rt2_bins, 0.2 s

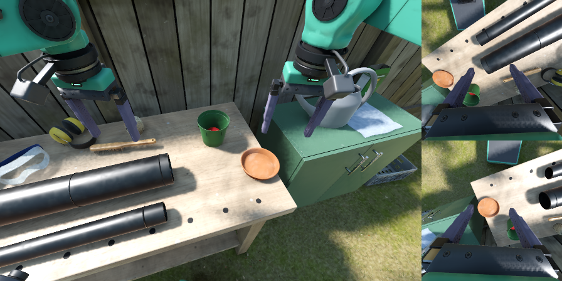R 436 -113 1213, 0 0 -100, 0 100 0, 80. L 375 251 1212, 0 0 -100, 0 100 0, 80. Camera 132 11 1490, 66 9 -74, 14 -99 0

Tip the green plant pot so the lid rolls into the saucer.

0 128 128 128 128 128 128 0 128 128 128 128 128 128 0
